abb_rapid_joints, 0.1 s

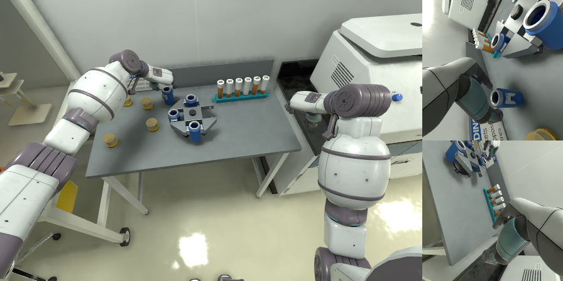R joints 20 14 15 126 27 -91 -48, 590 -362 966, 27 -33 -90, 77 63 0, 40, tips 22 17 153, 22 99 154, 9 54 93. L joints 62 25 -40 64 70 -56 -82, 902 168 867, 49 6 -87, -11 99 1, 40, tips 22 -16 154, 22 -99 155, 9 -54 93. Torso joints 534. Base. Camera 142 -5 1500, 56 -4 -83, -6 -100 0
T_ROB_R: MoveAbsJ [20.5,14.4,15.0,125.9,27.2,-91.3,-48.4], vmax, fine, tool0;
T_ROB_R: g_MoveTo 39.9;
T_ROB_R: Set_thumb [21.9,16.6,153.3];
T_ROB_R: Set_index [21.6,99.4,154.5];
T_ROB_R: Set_middle [8.8,54.5,93.0];
T_ROB_L: MoveAbsJ [61.6,25.4,-39.9,64.2,70.3,-55.7,-81.7], vmax, fine, tool0;
T_ROB_L: g_MoveTo 39.9;
T_ROB_L: Set_thumb [21.7,-16.4,153.5];
T_ROB_L: Set_index [21.7,-99.2,155.0];
T_ROB_L: Set_middle [8.7,-54.2,92.9];
Set_torso [534.3];
Set_base [0.0,0.0,0.0];

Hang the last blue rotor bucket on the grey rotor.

T_ROB_R: MoveAbsJ [20.5,14.4,15.0,125.9,27.3,-91.3,-48.4], vmax, fine, tool0;
T_ROB_R: g_MoveTo 40.1;
T_ROB_R: Set_thumb [21.7,16.1,152.5];
T_ROB_R: Set_index [21.6,99.6,154.5];
T_ROB_R: Set_middle [8.3,54.5,92.9];
T_ROB_L: MoveAbsJ [61.0,24.7,-39.9,62.3,70.6,-54.5,-83.7], vmax, fine, tool0;
T_ROB_L: g_MoveTo 33.2;
T_ROB_L: Set_thumb [21.6,-20.8,153.5];
T_ROB_L: Set_index [21.7,-94.5,155.0];
T_ROB_L: Set_middle [8.0,-54.0,92.4];
Set_base [0.0,-0.1,0.0];
